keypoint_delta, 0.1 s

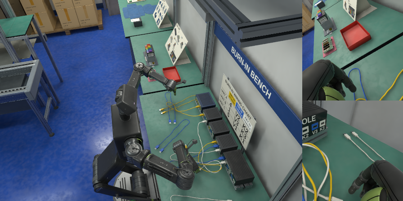R 190 1442 780, 32 94 13, 37 0 -93, 8, tips 15 30 123, 16 63 125, 6 43 73, -10 40 66, -21 39 59. L 85 1326 1414, 16 99 4, 18 1 -98, 11, tips 15 -28 125, 15 -66 125, 6 -43 74, -10 -40 66, -21 -39 60. Base. Camera 1498, -6 70 71, 100 8 0

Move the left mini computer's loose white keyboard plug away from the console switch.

R498517487516489517516489535t500504500i500497499m500501500r500500500l500500500 L500500500499500504501500495t500500500i500500500m500500500r500500499l500500500 B500500500
